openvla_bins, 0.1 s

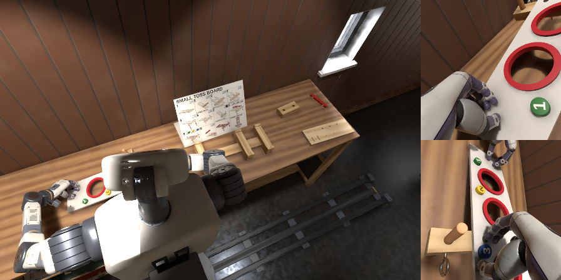R -359 198 1302, 22 41 89, -95 -10 28, 37, tips 15 21 124, 24 72 125, 6 72 125, -10 40 66, -21 39 59. L -683 265 1360, 22 45 86, -21 89 -41, 13, tips 14 -33 124, 21 -62 125, 4 -62 125, -12 -62 121, -27 -64 109. Base. Camera 1362, 6 -54 -84

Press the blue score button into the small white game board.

126 127 126 128 128 128 98 128 128 128 128 128 128 128 128 128 128 128 128 128 128 128 128 128 128 128 128 128 40 128 128 128 128 128 128 128 128 128 128 128 128 128 128 128 128 128 128
